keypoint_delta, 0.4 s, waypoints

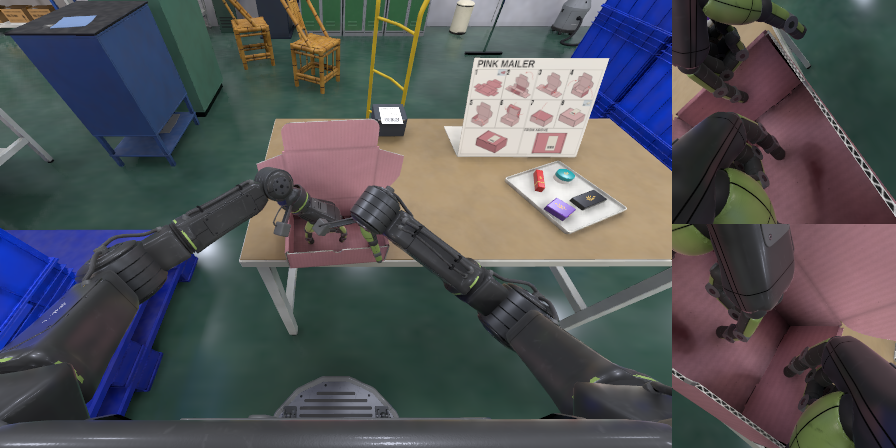R 95 535 363, 27 95 -13, -7 15 99, 59, tips 15 -4 124, 17 96 126, 6 44 74, -10 40 66, -22 39 60. L -25 577 398, 0 100 1, -100 0 -7, 43, tips 16 -7 124, 16 -87 125, 6 -44 72, -10 -41 65, -21 -39 58. Base. Head 0 52. Camera 1394, 0 79 61, 100 0 0

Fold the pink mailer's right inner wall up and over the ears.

R527497494504508518455503517t500501500i496504498m500500499r500500500l500500500 L498508499496500500505500501t499501500i500500500m500500499r500500500l500500500 E501500
